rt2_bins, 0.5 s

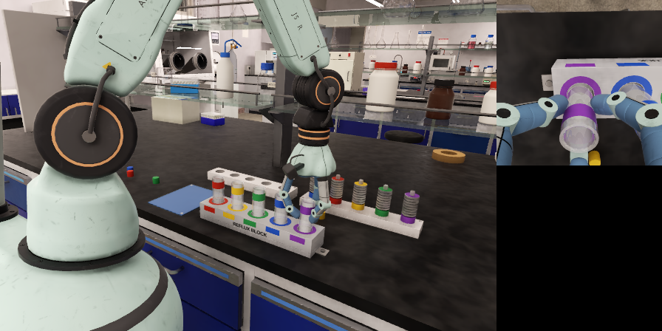R 309 -191 899, 0 0 -100, 52 85 0, 24, tips 0 -20 145, 18 10 145, -16 9 145. Base. Camera -284 -437 1205, 79 53 -31, 56 -83 2

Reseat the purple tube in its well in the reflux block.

0 128 128 164 128 128 128 240 128 128 128 128 127 128 128 128 128 128 128 128
